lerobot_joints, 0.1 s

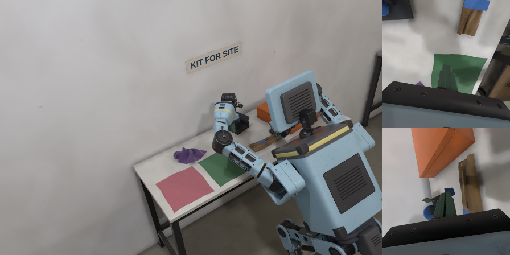R joints 160 6 -98 122 -103 113 25, 467 -50 101, 74 -38 -55, -61 -7 -79, 1. L joints 153 27 -93 74 -65 111 -45, 564 179 139, -16 2 -99, -98 10 16, 0. Torso joints 217. Base. Camera -668 1016 1213, 75 -34 -56, -49 -86 -13
{"right_j1.pos": 160.3, "right_j2.pos": 5.9, "right_j3.pos": -98.4, "right_j4.pos": 122.1, "right_j5.pos": -102.8, "right_j6.pos": 112.6, "right_j7.pos": 25.1, "right_grip.pos": 1, "left_j1.pos": 152.8, "left_j2.pos": 27.1, "left_j3.pos": -92.9, "left_j4.pos": 74.0, "left_j5.pos": -64.6, "left_j6.pos": 110.8, "left_j7.pos": -45.1, "left_grip.pos": 0, "t1.pos": 217.1, "forward.pos": 0.0, "left.pos": 0.0, "turn_left.pos": 0.0}

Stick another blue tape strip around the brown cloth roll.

{"right_j1.pos": 160.7, "right_j2.pos": 3.1, "right_j3.pos": -99.6, "right_j4.pos": 121.1, "right_j5.pos": -99.3, "right_j6.pos": 113.6, "right_j7.pos": 31.6, "right_grip.pos": 0, "left_j1.pos": 152.8, "left_j2.pos": 27.2, "left_j3.pos": -92.9, "left_j4.pos": 74.0, "left_j5.pos": -64.6, "left_j6.pos": 110.7, "left_j7.pos": -45.1, "left_grip.pos": 0, "t1.pos": 217.7, "forward.pos": 0.0, "left.pos": 0.0, "turn_left.pos": 0.0}
